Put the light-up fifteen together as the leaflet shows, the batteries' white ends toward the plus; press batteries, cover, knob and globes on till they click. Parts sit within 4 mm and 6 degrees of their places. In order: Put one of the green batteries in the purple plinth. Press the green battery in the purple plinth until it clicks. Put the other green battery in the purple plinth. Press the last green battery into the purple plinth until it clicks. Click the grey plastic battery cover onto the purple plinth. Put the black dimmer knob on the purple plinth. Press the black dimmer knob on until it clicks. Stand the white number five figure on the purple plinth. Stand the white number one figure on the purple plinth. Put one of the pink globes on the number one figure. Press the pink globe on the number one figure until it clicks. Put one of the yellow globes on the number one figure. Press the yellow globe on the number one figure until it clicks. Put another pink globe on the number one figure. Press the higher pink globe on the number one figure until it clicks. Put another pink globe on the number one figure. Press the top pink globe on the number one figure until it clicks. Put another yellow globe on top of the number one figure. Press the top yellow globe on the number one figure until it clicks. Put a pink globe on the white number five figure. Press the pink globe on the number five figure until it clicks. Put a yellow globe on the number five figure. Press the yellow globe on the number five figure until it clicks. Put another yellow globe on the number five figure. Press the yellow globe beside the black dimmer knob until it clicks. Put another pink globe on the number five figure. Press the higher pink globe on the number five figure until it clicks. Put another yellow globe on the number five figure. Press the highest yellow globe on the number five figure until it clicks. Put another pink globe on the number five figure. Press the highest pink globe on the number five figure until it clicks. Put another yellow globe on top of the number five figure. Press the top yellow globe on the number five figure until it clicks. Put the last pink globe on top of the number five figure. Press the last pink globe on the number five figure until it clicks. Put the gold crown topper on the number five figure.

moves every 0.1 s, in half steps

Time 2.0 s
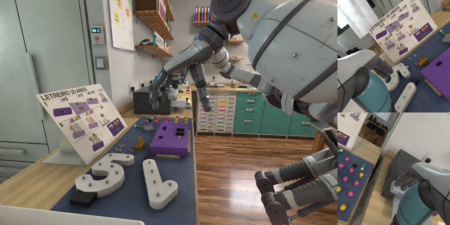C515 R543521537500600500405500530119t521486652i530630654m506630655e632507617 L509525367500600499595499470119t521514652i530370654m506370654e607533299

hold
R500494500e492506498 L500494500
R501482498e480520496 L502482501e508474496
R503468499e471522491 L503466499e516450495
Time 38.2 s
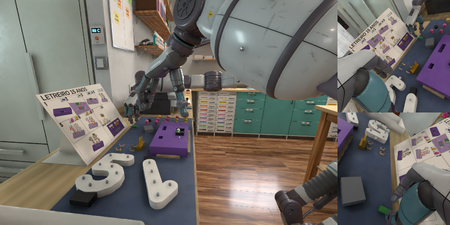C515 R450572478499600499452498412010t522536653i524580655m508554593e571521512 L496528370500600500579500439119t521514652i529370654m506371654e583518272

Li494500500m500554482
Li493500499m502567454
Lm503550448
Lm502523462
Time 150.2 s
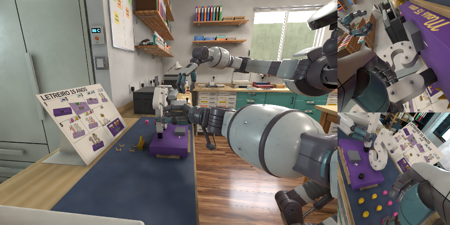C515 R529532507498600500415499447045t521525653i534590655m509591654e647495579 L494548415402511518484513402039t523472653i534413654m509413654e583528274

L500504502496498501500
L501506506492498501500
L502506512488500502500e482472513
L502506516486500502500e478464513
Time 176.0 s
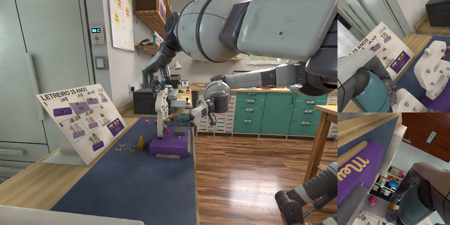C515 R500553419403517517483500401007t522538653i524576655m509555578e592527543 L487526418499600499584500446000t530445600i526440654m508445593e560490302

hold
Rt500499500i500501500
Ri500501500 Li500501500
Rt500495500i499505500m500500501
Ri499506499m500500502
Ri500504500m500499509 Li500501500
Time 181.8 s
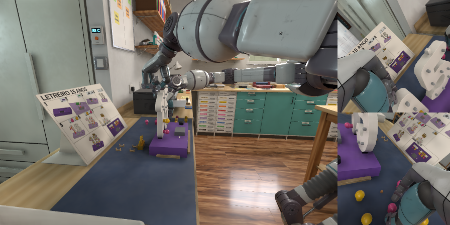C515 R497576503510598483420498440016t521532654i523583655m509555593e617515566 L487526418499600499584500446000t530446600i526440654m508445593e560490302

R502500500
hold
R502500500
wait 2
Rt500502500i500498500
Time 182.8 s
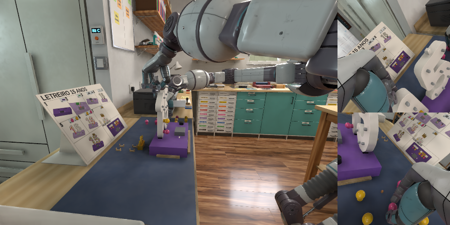C515 R498576503510598483420498440007t521539654i524578655m509555593e618515566 L487526418499600499584500446000t530446600i526440654m508445593e560490302

Rt500501499i500498499
Rt501505498i501494498m500500499
Rt501510497i501490497m500499496
Rt501513497i502488497
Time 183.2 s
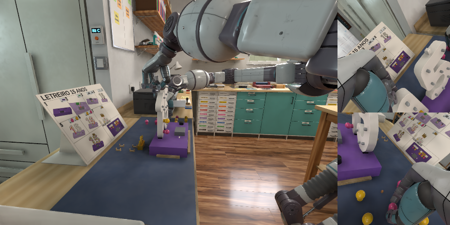C515 R498576503510598483420498440006t521539653i524576655m509554592e618515566 L487526418499600499584500446000t530446600i526440654m508445593e560490302

R500492500t501512497m500500496
R500480500t501512497m500500496
R511462490503496508500m500500496
R527448474511490519500m500500496
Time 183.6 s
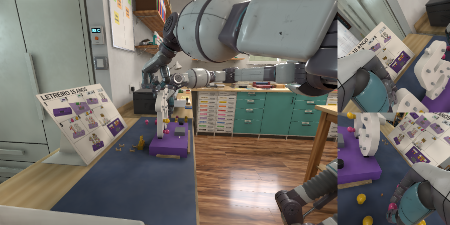C515 R499571501507599485421496439005t521540653i524576655m509554586e619514566 L487526418499600499584500446000t530446600i526440654m508445593e560490302

R541448450521484533500e540468525
R554460426531478548500m500500496e548470527
R556472409534474556500e546482524
R547474404532474558500t502512496m500500496
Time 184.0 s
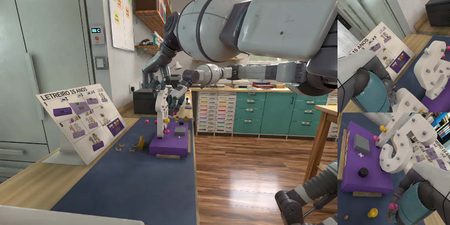C515 R508562486472596506436486425005t521540653i524576655m509554582e628508572 L488525418499600500584500446000t530446600i526440654m508445593e560490302

R536474400532474556500
R529476391532474554500
R520470384530474554500t502511497m500502498
R515466381530476552500e447528471
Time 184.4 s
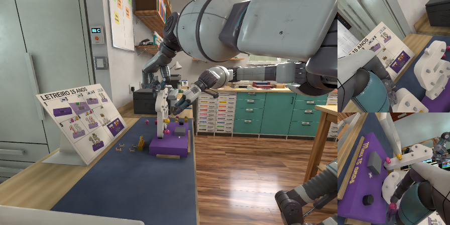C515 R512556466439577517455484412005t521540653i524576655m509555579e625512570 L487526418499600499584500446000t530446600i526440654m508445593e560490302

R511466381527478549500e434528459
R505466380527480547500e424534450
R500468383527480545500e421536442
R495468381524480543500e420532437
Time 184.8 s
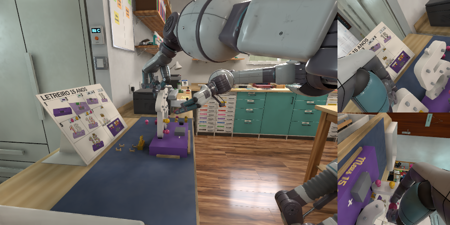C515 R512547437412544518475492403006t521540653i524576655m509556578e609518560 L487526418499600499584500446000t530446600i526440654m508445593e560490302

R490470388522482541500e424528434
R480474400519484536500e430520435
R471482425516488528500
R468492462508494515500
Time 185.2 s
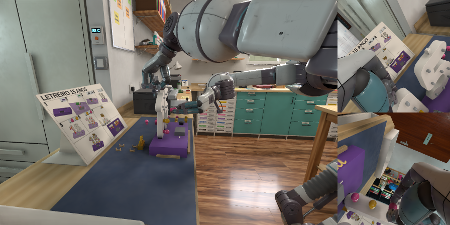C515 R507541418403521514486500401006t521540653i524576655m509556578e595522547 L487526418499600499584500446000t530446600i526440654m508445593e560490302

R475500491
R486500504
R497500505500498500500
R500500502
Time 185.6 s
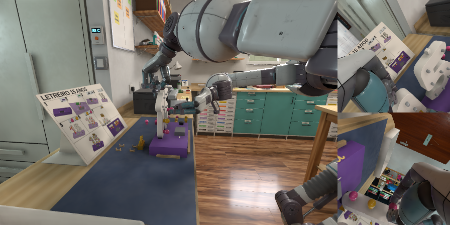C515 R504541418403520513487500401006t521540653i524576655m509556578e593523545 L487526419499600499584500446000t530446600i526440654m508445593e560490302

hold
hold
hold
R498500500
Rt503511497
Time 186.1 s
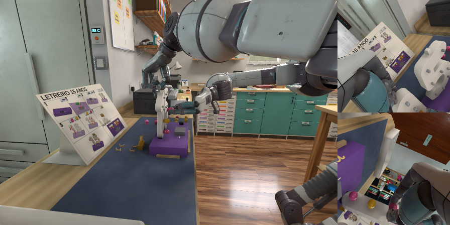C515 R504541418403520513487500401006t521540653i524576655m509556578e593523545 L487526418499600499584500446000t530446600i526440654m508445593e560490302

hold
hold
R495500505500494502500
R489500510500488502500
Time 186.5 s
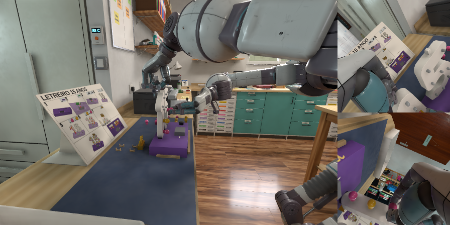C515 R504540418403520511489501401006t522540653i524576655m509556578e594523546 L487526418499600499584500446000t530446600i526440654m508445593e560490302

R485502510500490502500
R483500506
R488500502
hold
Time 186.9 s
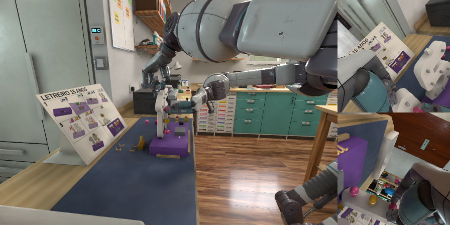C515 R500541419402519507493501400006t522540653i524576655m509556578e596522548 L487526418499600499584500446000t530446600i526440654m508445593e560490302

hold
hold
R500500500
hold
Rt501506499i501494498
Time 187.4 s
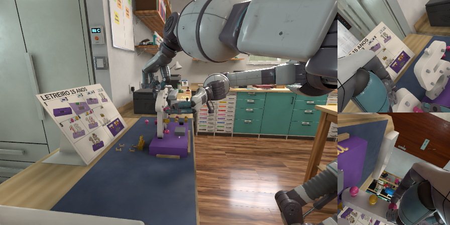C515 R500541419402519507493501400006t522540653i524576655m509556578e596522547 L487526418499600499584500446000t530446600i526440654m508445593e560490302

Rt499500500i500499500
Rt500499500i500501500
hold
Rt501499500i500501500
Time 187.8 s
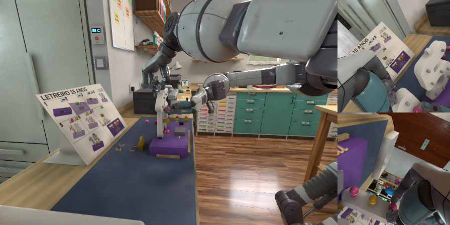C515 R501541419402519507493501400008t522538653i524577655m509556578e596522547 L487526418499600499584500446000t530446600i526440654m508445593e560490302

Ri500501500
Rt500495500i499505500
hold
Rt499497500m500499503
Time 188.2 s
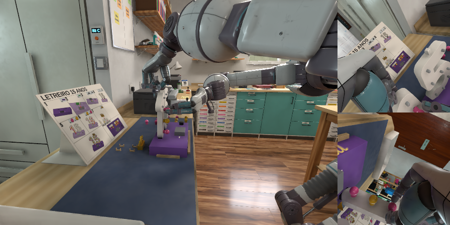C515 R500541419402519507493501400014t522535653i523581655m509556578e596522547 L487526418499600499584500446000t530446600i526440654m508445593e560490302

Rm500498508
R508500499m500498509
R520500497i500499499m500499508
R529500490m499500506
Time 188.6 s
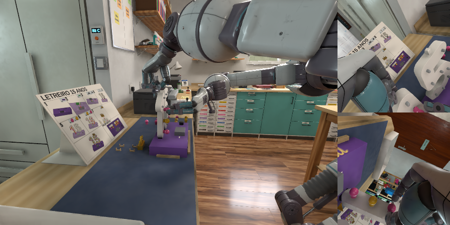C515 R502541419402519507493501400014t522534653i523582655m509554587e596523548 L487526418499600499584500446000t530446600i526440654m508445593e560490302

R529500478m499499504e491500491
R518502469m500500503
R496502470m500501502
R483502480m500501502
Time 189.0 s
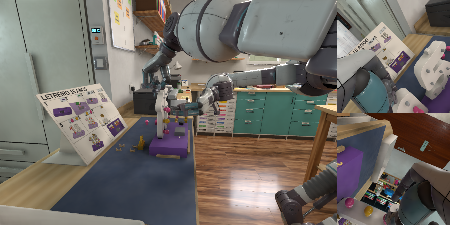C515 R506541414402519507493501400013t522534653i523582654m509554592e593523545 L487526418499600499584500446000t530446600i526440654m508445593e560490302

R481498493
R480498501 Li500501500
R478500503
R476500503 Li501505498
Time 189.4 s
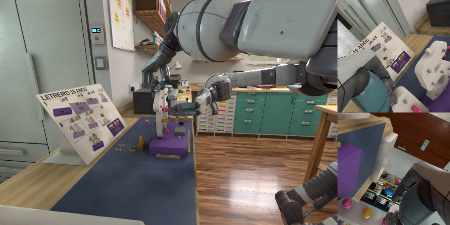C515 R503540413402519508492501400015t521533653i523582654m508554593e591523543 L487525418499600499584501446000t530445600i525435655m508445593e560490302

R476502503 Li501506498
R476502503t501502500 Li501507498
Rt500503500 Li502510497
R486504502t500503500 Li502512497
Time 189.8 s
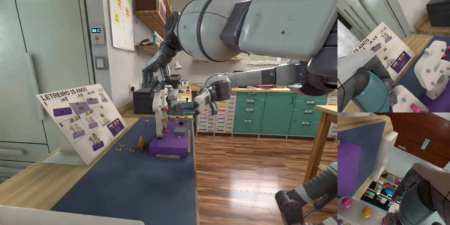C515 R502540413402519508491501400015t522533653i523582654m508554593e591523542 L487525418499600499584501446000t530445600i524430656m508445593e560490302

R502506500 Li502513496
R516506498t500503500e505496505 Li502513496
R526504496 Li502511497
R526500496 Li502511496
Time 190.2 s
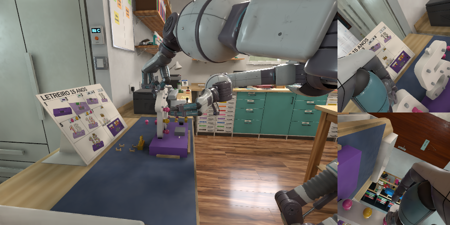C515 R505541412402519508492501400012t521535653i523582654m508554593e591523543 L487526418499600499584500446000t530445600i526442653m508445593e560490302

Rt501500500 Li501506498
R504500501t500499500 Li501504498
Rt500498500
hold
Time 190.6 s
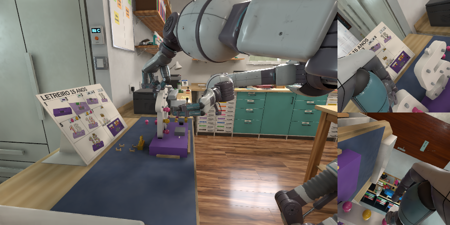C515 R507541412402519507493501400013t522535653i523582654m508554593e592523544 L487526418499600499584500446000t529447600i527442653m508445593e560490302

R506502513497502496500t500498500i500502500 Li500503499
R517506536494506489500t500498500
R528512569489510477500 Li500502499
R536516598481516464500e568474567
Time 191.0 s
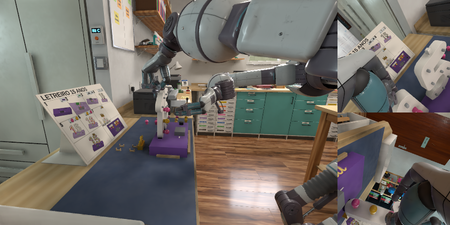C515 R510543420404528510489497401016t521533653i523583654m508554593e597523549 L487526418499600500584500446000t530446600i526442653m508445593e560490302

R537518618475522453500e584462577 Li500502499
R530518627470526448500e592454576 Li500501500
R520520628468526442500
R512522630467528440500
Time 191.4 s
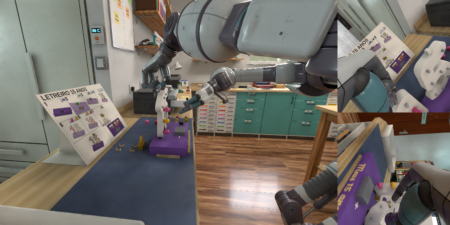C515 R518549446423562515468484406016t521533653i523584654m508554593e617514565 L487526418499600500584500446000t530446600i526441653m508445593e560490302

R507520632469528440500
R501524635470528442500
R495524636470526444500e569470533 Li500501500
R489524637470526444500e554478523
